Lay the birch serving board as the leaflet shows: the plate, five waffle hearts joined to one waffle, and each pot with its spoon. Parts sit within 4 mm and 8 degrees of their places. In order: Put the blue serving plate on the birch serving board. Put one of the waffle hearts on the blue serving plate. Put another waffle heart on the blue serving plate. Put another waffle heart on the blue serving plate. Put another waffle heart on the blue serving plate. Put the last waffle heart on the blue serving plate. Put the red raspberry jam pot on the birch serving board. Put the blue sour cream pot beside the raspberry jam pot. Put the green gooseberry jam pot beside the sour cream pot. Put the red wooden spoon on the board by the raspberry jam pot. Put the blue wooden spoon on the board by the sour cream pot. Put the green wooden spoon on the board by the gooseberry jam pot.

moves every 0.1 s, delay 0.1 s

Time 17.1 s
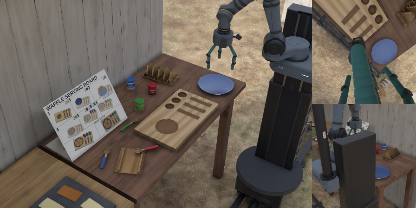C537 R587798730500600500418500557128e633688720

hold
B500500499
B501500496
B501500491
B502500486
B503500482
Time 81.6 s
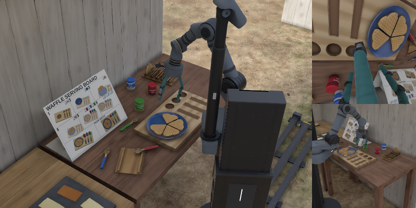C537 R516838722473595481533491406106e569731704

R489490564500500527500e533521543
R489492566504499528500
R489494565509499529500
R489496565513500528500
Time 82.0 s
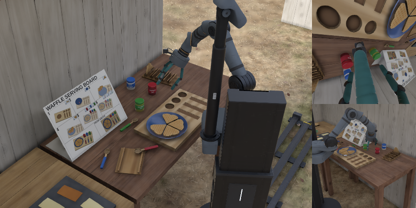C537 R512835749440578484536509407106e582741722

R490498564518501526500
R491500562521502525500
R491503561524503522500
R492505560528504518500
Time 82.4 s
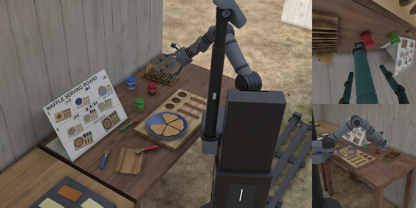C537 R508835775416554503526546415106e589755733

R492507558531506515500
R494510556532507512500
R495514552532508509500
R495517546531508506500e498556504
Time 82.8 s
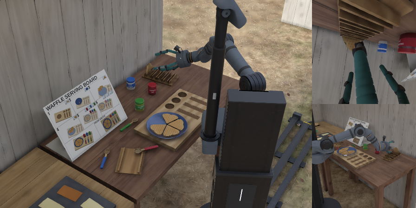C537 R505838799409531529510582444106e590775739

R495517536526508504500e495552502
R497514525519506503500
R498509513511504501500
hold
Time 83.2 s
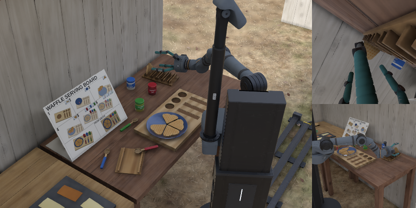C537 R504844810411517542503595469106e589791740

hold
hold
hold
hold
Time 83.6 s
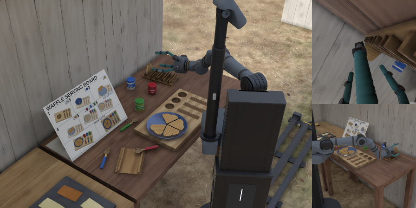C537 R503844810411516543503595470106e589791740

hold
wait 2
R490508504
R481514508
R476515510499500500500
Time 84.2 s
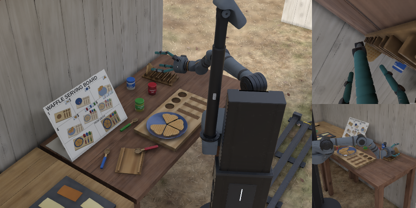C537 R501846811411516543503595470106e585796741

R479509510
R490505507
R501504504500500500482
R506504503
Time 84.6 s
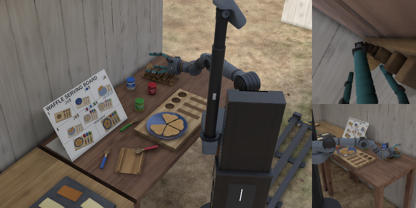C537 R494849815411517543503595469106e581801742

R504504503
R502503502
hold
R500500500
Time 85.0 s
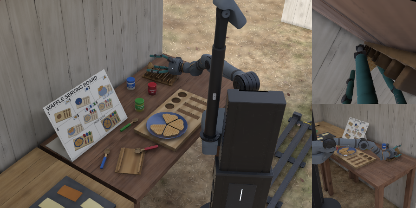C537 R496851816411517542503595469088e582803742

R500500500500500500494
hold
hold
hold
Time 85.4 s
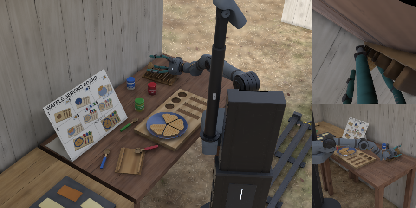C537 R496851816411517542503595469087e582803742

hold
hold
hold
hold
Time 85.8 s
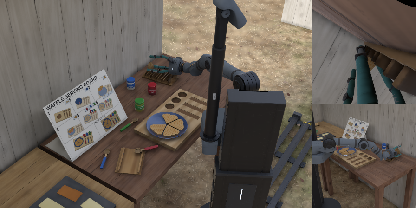C537 R496851816411517542503595469083e582803742

hold
hold
R500499500
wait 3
R500487500
